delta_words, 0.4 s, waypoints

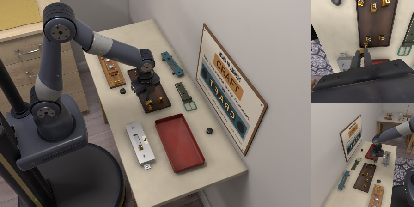R -43 1029 847, 0 100 1, 83 -1 56, 13. Base. Camera 1117, 0 78 62, 100 0 0

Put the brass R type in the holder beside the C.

R left 24 down 2 near 145 tipnear 1 cw 11 close 6 B500500500
